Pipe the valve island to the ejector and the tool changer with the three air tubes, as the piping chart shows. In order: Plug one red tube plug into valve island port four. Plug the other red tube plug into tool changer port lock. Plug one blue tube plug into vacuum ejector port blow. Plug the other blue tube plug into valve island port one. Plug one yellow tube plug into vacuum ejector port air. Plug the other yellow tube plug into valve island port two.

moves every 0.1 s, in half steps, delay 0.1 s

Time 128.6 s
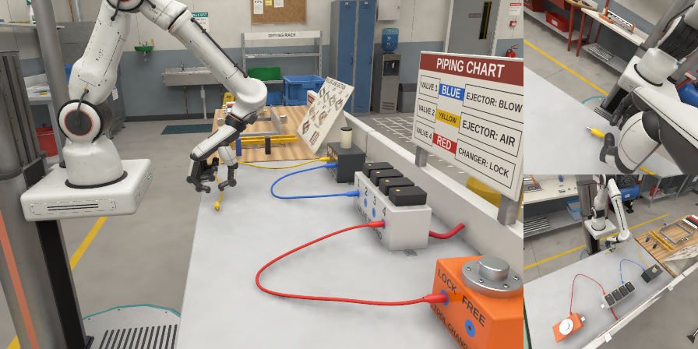C520 R465604506507599487401505484007t524546654i525588657m509562605r486557594l470555584e416471518

hold
hold
R500500500
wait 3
R501508492
R504518484
R504522482
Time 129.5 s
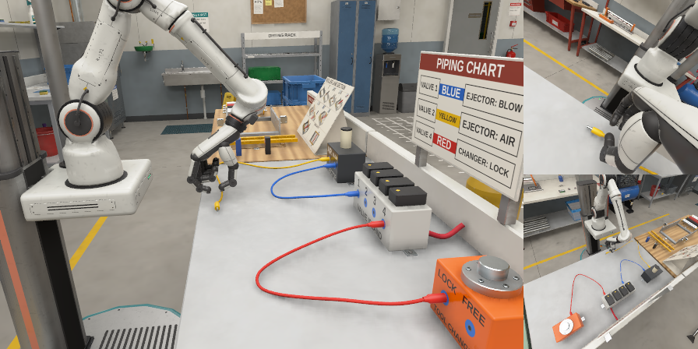C520 R465605506507599487401505484007t524546654i525588657m509562605r486557594l470555584e417471518

R502522486
R501524490
R501526494
R500522498
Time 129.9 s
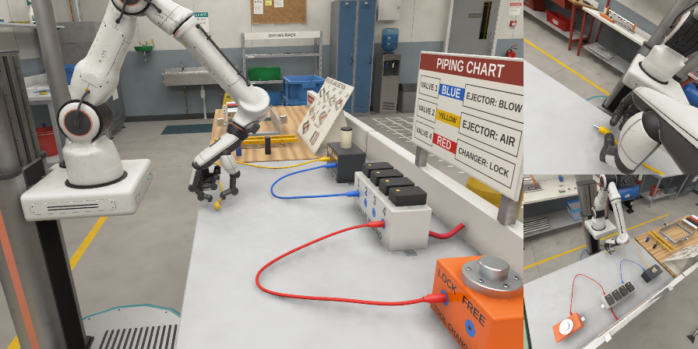C520 R466610503507599487401505484007t524546654i525588657m509562605r486557594l470555584e421473517

R498518500
hold
hold
R498498500
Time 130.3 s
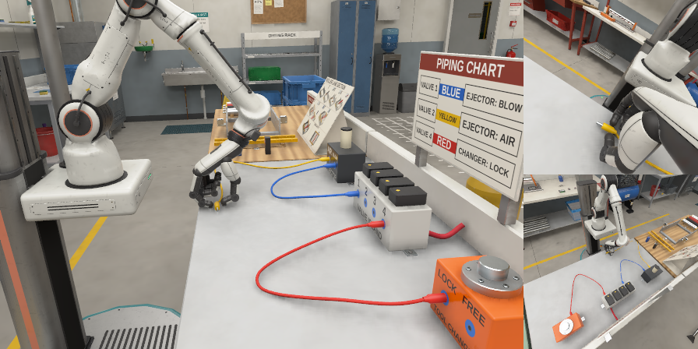C520 R466615503507599487401505484007t524546654i525588657m509562605r486557594l470555584e424475517

hold
Rt500502500i500496499
Rt500504500i501494499
Rt500504500
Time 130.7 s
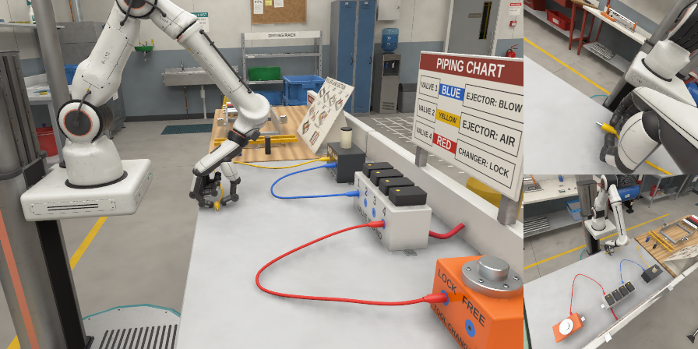C520 R466614503507599487401505484005t524548654i525586657m509562605r486557594l470555584e424475517

R498498498500502500500t500503500i501495500
Rt500503500i500496500
Rt500502498i500497498r500500499
Rt501512493i502488492m500500496r500500496l500501497
